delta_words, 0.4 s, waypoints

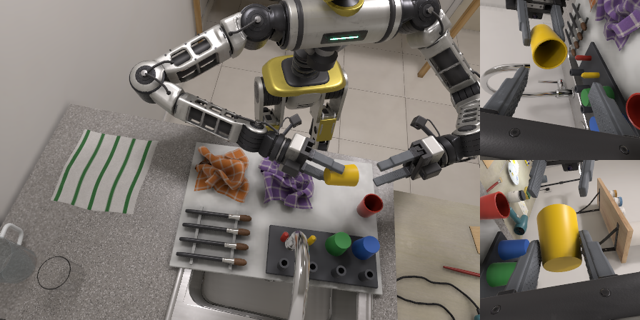R 237 646 303, 90 6 -42, 8 -100 2, 45. L 350 648 305, -92 26 -28, 28 96 -3, 73. Base. Camera 1011, 3 89 46, 100 -3 0

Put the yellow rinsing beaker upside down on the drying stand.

R left 3 down 8 near 14 tipnear 3 ccw 2 tipleft 11 close 3 L right 7 down 5 near 2 tipnear 1 cw 2 tipright 13 B500500500
